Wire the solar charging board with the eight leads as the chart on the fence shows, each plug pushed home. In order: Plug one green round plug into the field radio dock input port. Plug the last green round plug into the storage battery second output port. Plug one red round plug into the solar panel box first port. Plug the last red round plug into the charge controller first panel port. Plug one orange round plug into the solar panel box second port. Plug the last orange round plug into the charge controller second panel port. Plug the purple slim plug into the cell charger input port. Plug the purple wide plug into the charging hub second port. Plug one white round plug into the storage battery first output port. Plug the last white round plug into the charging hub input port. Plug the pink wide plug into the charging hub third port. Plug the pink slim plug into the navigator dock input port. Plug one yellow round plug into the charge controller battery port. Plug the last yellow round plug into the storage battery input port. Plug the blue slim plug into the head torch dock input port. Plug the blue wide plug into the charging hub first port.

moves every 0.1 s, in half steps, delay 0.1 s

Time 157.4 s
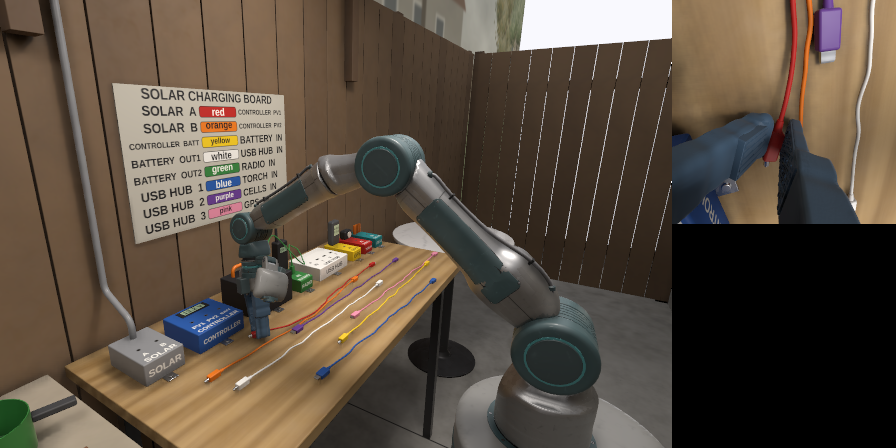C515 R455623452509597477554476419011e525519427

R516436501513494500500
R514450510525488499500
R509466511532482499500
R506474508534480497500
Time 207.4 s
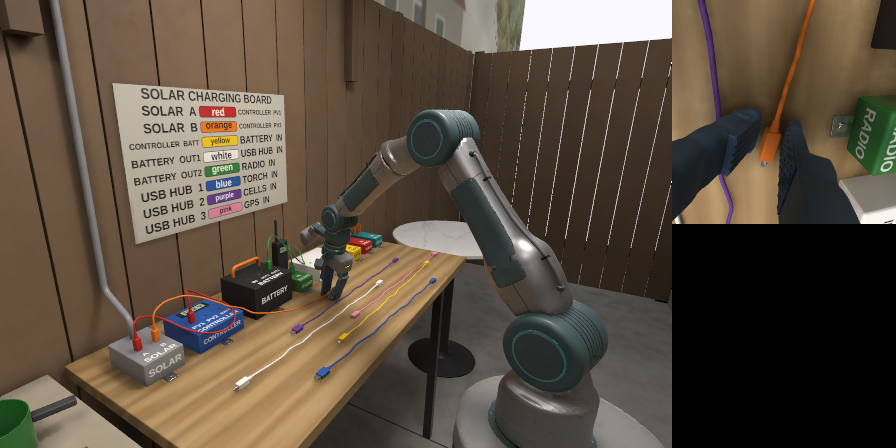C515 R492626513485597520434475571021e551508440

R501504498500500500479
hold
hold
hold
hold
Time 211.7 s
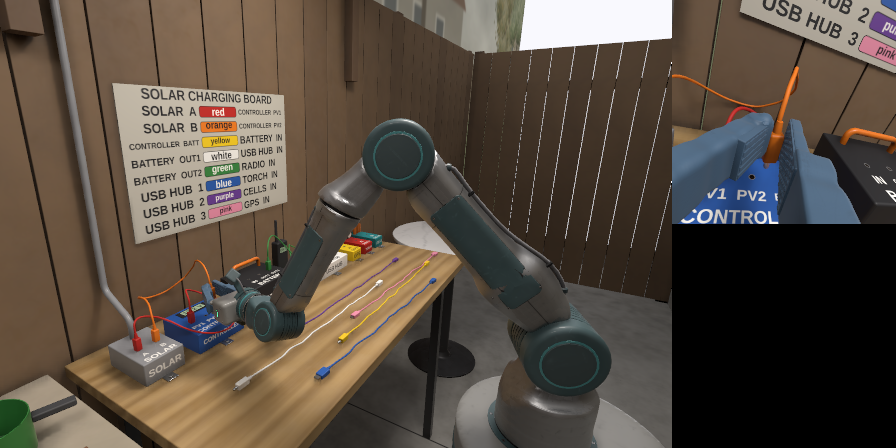C515 R425596459430505572572498570011e522514404

hold
hold
hold
hold
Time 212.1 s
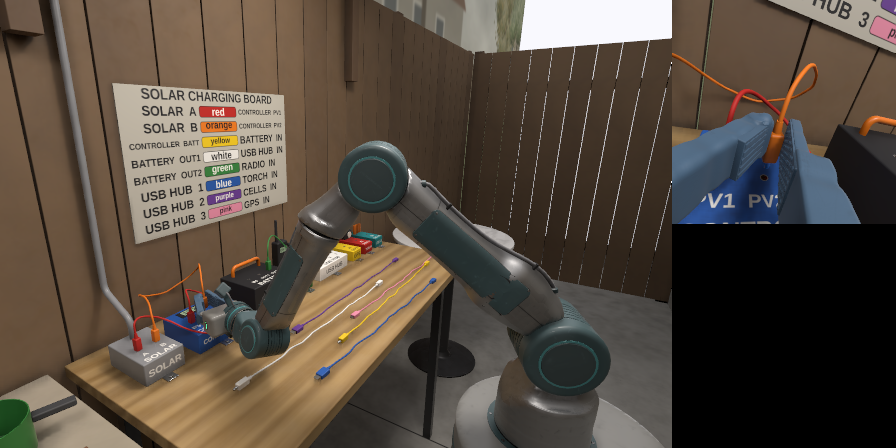C515 R421603462432503573573500568011e516520405

hold
R501498502
hold
R503498503
hold
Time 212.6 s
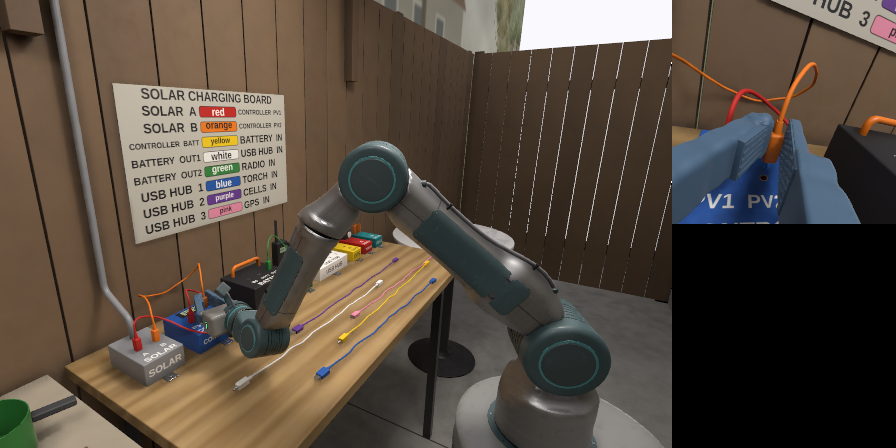C515 R420603462432503573573500568011e516520405

hold
hold
R502502501501502502500
R504508501
R504512499502502501500
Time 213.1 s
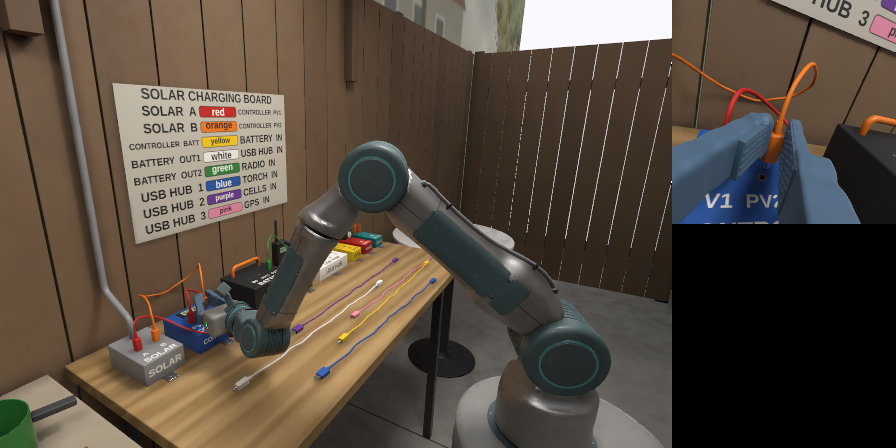C515 R421603463432503573573500568011e515521405

R504506499
R502506501
R502506501
R502510501
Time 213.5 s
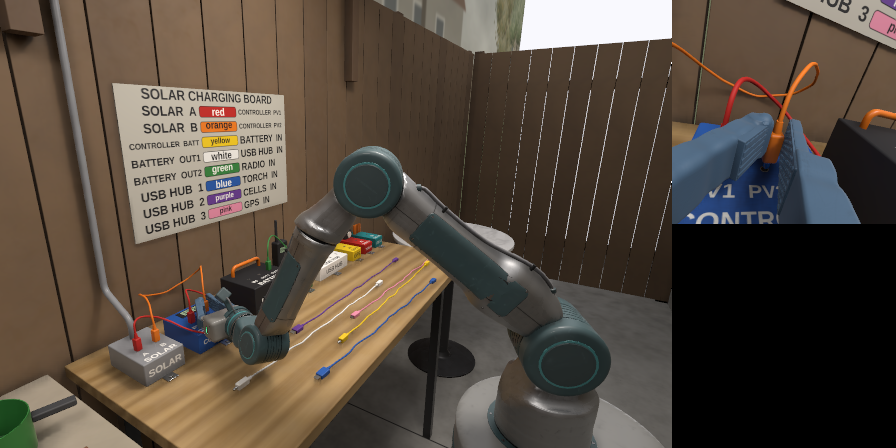C515 R421605463433502574574500567011e514523405

R501516502
R502520501
R501524502
R501530502
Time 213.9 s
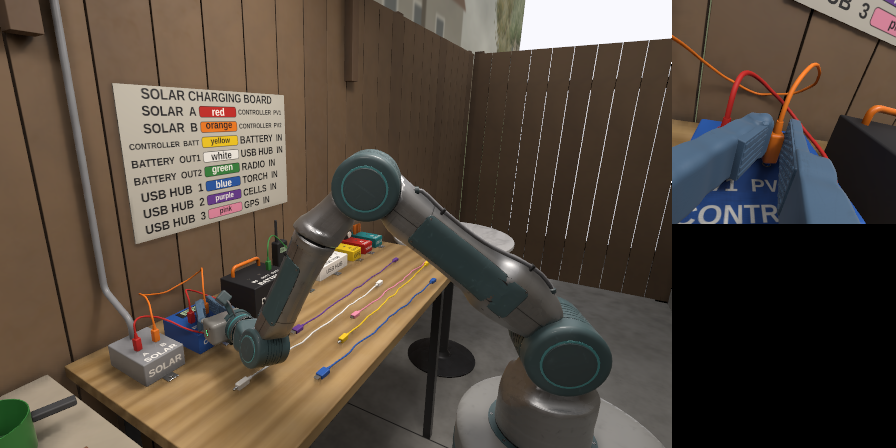C515 R421607462433501574574500567011e512524406

R501530502
R501530502
R501528502
R501520502
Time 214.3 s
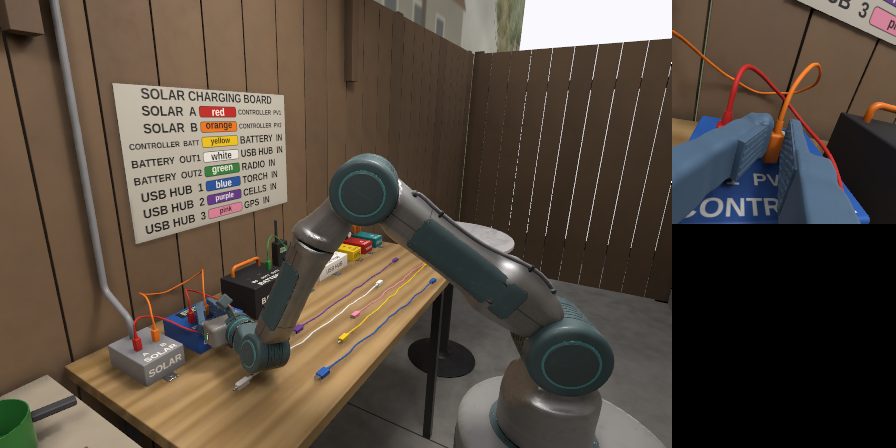C515 R421608462433499574574500567011e511526406

R501510502495500494500
R501502502
R501498502
R501496502
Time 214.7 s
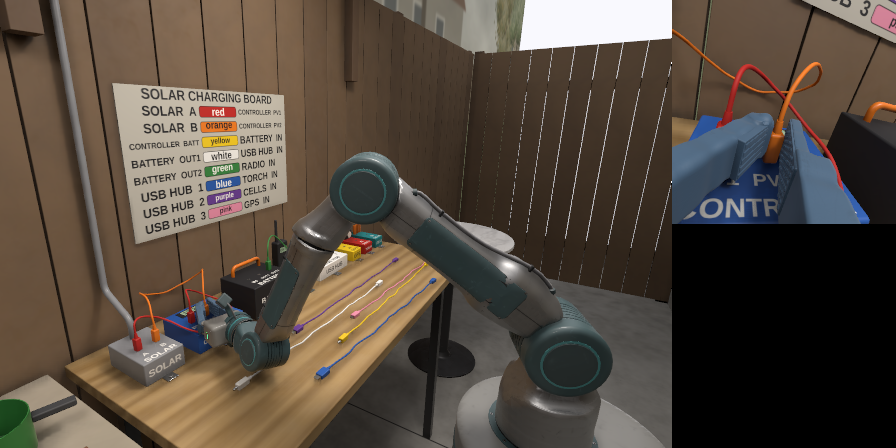C515 R421608462433501574574500567011e512525406

hold
hold
R502496501500500500510
R502496501500500500506
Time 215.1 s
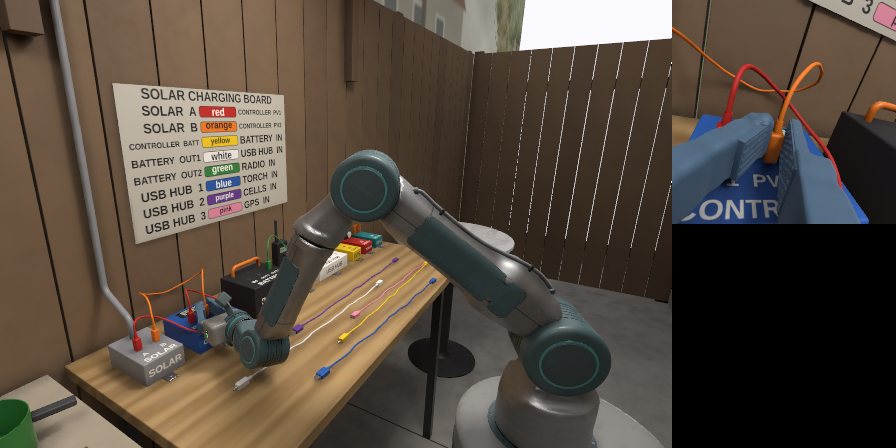C515 R421608462433503574574500567011e513524406

hold
R500496500
R506496495
R515494490
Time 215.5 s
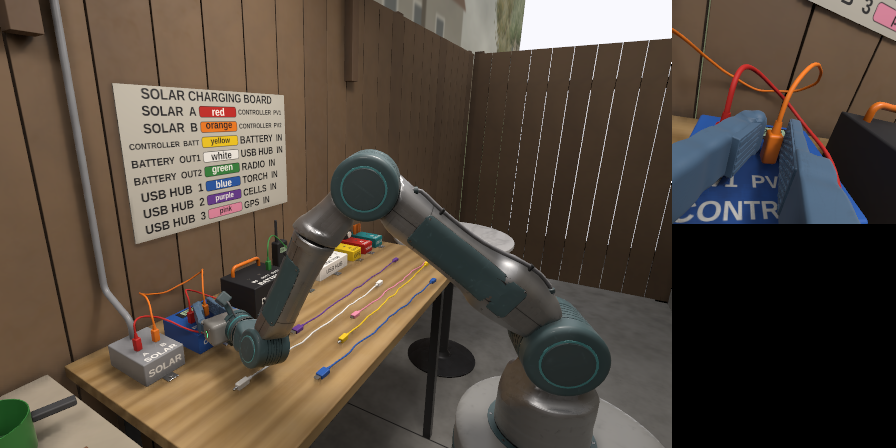C515 R421608463433503574574500567017e513524406

R527484479
R536474469
R539454466499498498500
R541432468498492493500
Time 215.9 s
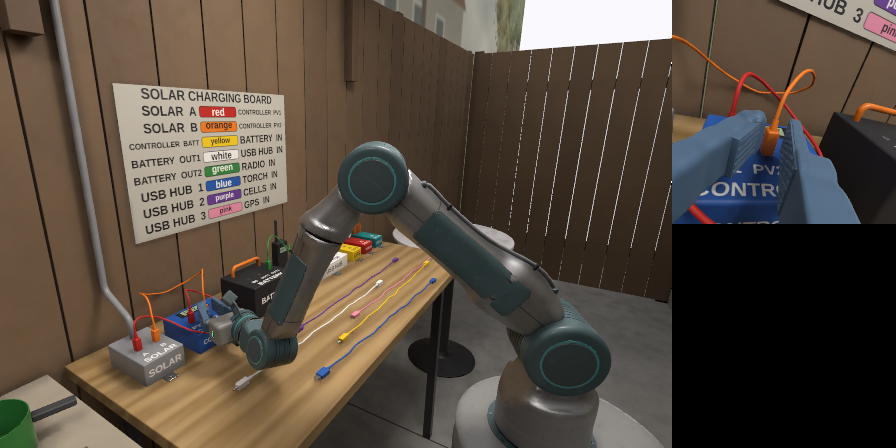C515 R426604457432503574574500568018e515520403

R537428473496484486505
R533452474496480478500
R526482476496478472500
R521498477496478470500
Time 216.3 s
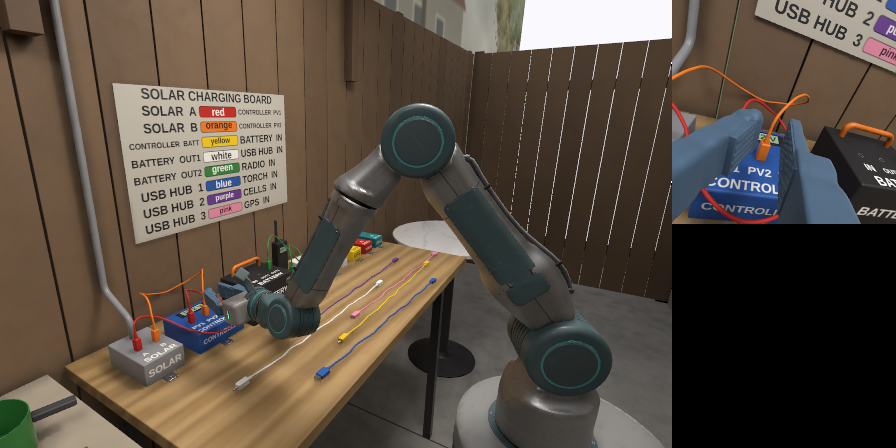C515 R432593452426513566565493575023e530506401

R521502479496476470500
R521504477498476470500
R523502478500476471500
R521504477501476469500
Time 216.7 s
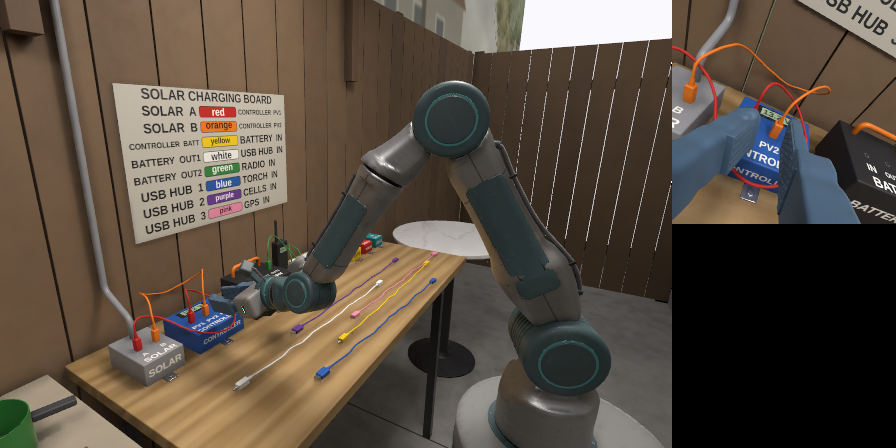C515 R436594448421529554552484584023e542499401

R523502478503476470500
R523502478504476472500
R523502478504474472500
R523502480505474470500
